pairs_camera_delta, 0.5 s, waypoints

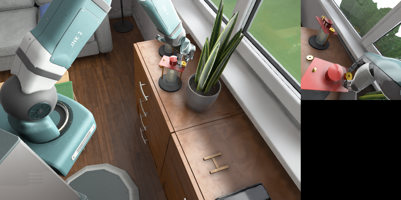R 153 -171 935, -3 61 80, 75 -51 42, 16, tips 15 25 124, 17 67 126, 6 44 70. Base. Camera 810, 3 -59 -80

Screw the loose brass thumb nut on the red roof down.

position x=+0 y=+0 z=+0 rotation rx=+0.1 ry=-0.2 rz=+0.0 grip=-16 thumb thumb_x=-10 thumb_y=+15 thumb_z=+0 index index_x=+10 index_y=-15 index_z=-2 | base forward=+0 left=+0 turn_left=+0.1
